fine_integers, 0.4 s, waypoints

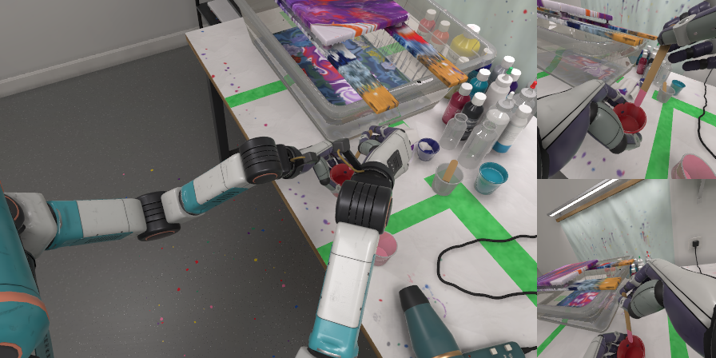R 752 101 1007, 17 84 -52, 98 -7 21, 0, tips 16 43 121, 21 60 122, 3 51 123, -12 51 120, -27 53 107. L 728 115 869, 52 -52 -67, -70 -71 0, 50, tips 16 -15 122, 20 -81 123, 4 -79 123, -12 -75 120, -28 -76 107. Camera 350 -302 1591, 25 54 -80, 90 -43 -1
75186,10057,100733,-16309,-17121,-11222,0,1550,4300,12140,2082,5977,12222,345,5070,12336,-1239,5122,11987,-2722,5317,10682,72814,11535,86904,24233,-9952,10669,5029,1562,-1462,12207,2041,-8118,12311,436,-7865,12333,-1220,-7524,11972,-2795,-7639,10701

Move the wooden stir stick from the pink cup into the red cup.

75186,10864,100656,-16306,-17116,-11246,51,1250,5200,11740,2089,5696,12163,445,4370,11936,-1241,5209,11987,-2711,5313,10689,72839,11548,86902,24263,-9878,10747,3576,1635,-2561,12005,2100,-7563,12315,381,-7193,12211,-1221,-7492,11968,-2794,-7644,10700
